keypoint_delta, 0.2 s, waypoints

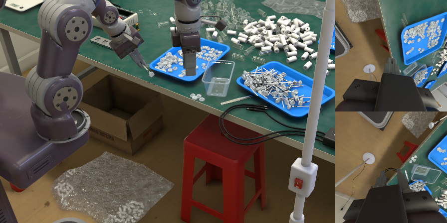R 15 700 1114, -2 100 -2, -13 2 99, 32. L -144 796 1316, 37 91 18, 81 -41 42, 1. Camera 900, -4 61 79, 100 7 0

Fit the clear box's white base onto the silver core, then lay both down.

R500500500 L504501511483510493490504494
